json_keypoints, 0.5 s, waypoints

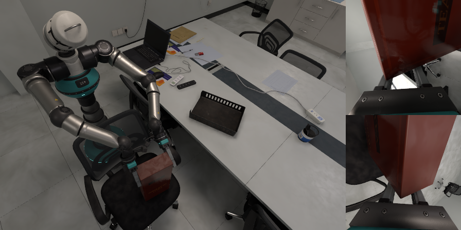R 635 -43 879, 52 -9 -85, 83 -18 53, 30. L 678 145 892, 85 -15 -50, -49 10 -87, 40. Camera 938 -157 1811, -43 44 -79, 65 76 7
{"right": {"points": [572.7, -32.0, 981.0, 614.2, -38.8, 865.9, 655.4, -47.7, 892.0]}, "left": {"points": [576.2, 163.5, 952.0, 663.6, 148.5, 865.8, 693.2, 142.2, 918.0]}}

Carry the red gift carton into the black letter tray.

{"right": {"points": [571.8, -13.0, 989.1, 613.6, -18.8, 874.1, 654.8, -27.8, 900.2]}, "left": {"points": [574.6, 140.7, 956.3, 662.1, 124.7, 870.2, 691.6, 118.3, 922.5]}}
